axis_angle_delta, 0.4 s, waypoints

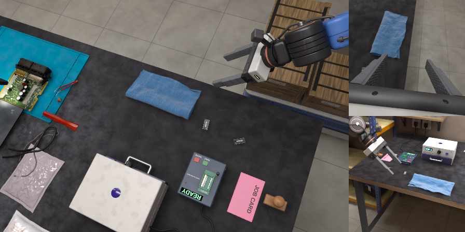R -464 -524 904, -70 -7 -71, 0 100 -10, 94. Camera -346 -953 1694, -24 28 -93, 92 37 -13

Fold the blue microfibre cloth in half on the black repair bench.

position: 0.0 0.0 0.0; rotation: 0.93 -0.37 0.05 0.1; gripper: 12.8
